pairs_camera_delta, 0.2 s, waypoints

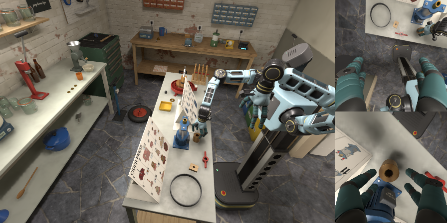R 229 158 1253, -5 75 66, 51 59 -62, 60, tips 19 -38 131, 19 38 131, -19 38 131, -19 -38 131. L 370 16 754, -5 75 66, -2 -66 75, 112, tips 19 66 131, 19 -66 131, -19 -66 131, -19 66 131. Base. Camera 1022, 6 -75 -66

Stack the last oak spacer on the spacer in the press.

R: position x=+0 y=+2 z=+2 rotation rx=-0.2 ry=-0.3 rz=+0.1 grip=+1 thumb thumb_x=+0 thumb_y=+0 thumb_z=+0 index index_x=+0 index_y=+1 index_z=-1 middle middle_x=+0 middle_y=+0 middle_z=-1 ring ring_x=+0 ring_y=+0 ring_z=+0 | L: position x=+0 y=-1 z=+0 rotation rx=+0.1 ry=+0.1 rz=+0.0 ring ring_x=+0 ring_y=+0 ring_z=+0 | base forward=+0 left=-1 turn_left=+0.0
